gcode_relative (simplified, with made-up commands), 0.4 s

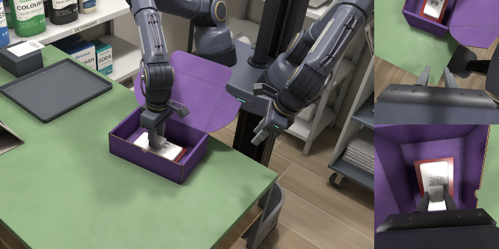R 544 -11 52, 0 0 -100, 99 17 0, 35. L 420 250 147, 7 -37 -93, -91 -40 9, 34. Base. Camera 1268 599 881, -64 -44 -63, -62 78 8

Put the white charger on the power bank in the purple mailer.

T1 G91 G1 X0.4 Y-0.2 Z0.1 A0.0 B0.0 C0.0 S75.2
